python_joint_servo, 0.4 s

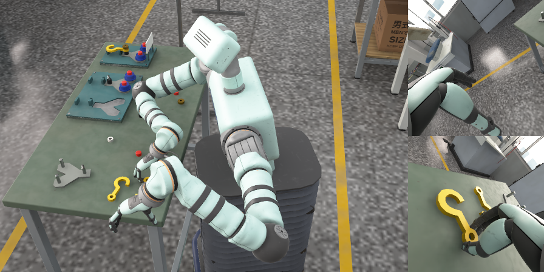R joints 73 28 -78 127 73 -128 143, 376 15 813, 0 0 -100, 99 14 0, 22, tips 12 21 105, 18 56 106, 3 55 105. L joints -10 89 56 119 125 -107 61, 392 428 1088, 0 0 -100, -100 0 0, 81, tips 13 10 103, 18 -89 104, 3 -89 105. Torso joints 185. Base. Camera 289 1173 2022, -8 -75 -66, -99 12 -2
right.servo_j([1.273, 0.489, -1.363, 2.218, 1.266, -2.232, 2.502])
right.gripper.move(0.022)
right.move_thumb(0.012, 0.021, 0.105)
right.move_index(0.018, 0.056, 0.106)
right.move_middle(0.003, 0.055, 0.105)
left.servo_j([-0.167, 1.556, 0.986, 2.083, 2.183, -1.867, 1.062])
left.gripper.move(0.081)
left.move_thumb(0.013, 0.010, 0.103)
left.move_index(0.018, -0.089, 0.104)
left.move_middle(0.003, -0.089, 0.105)
torso.move(0.185)
base.move(0.000, 0.000, 0.000)

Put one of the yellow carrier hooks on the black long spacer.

right.servo_j([1.428, 0.527, -1.268, 2.295, 1.556, -2.345, 2.622])
right.gripper.move(0.007)
right.move_thumb(0.013, 0.036, 0.101)
right.move_index(0.017, 0.044, 0.102)
right.move_middle(0.004, 0.051, 0.103)
left.servo_j([-0.167, 1.555, 0.987, 2.083, 2.184, -1.868, 1.062])
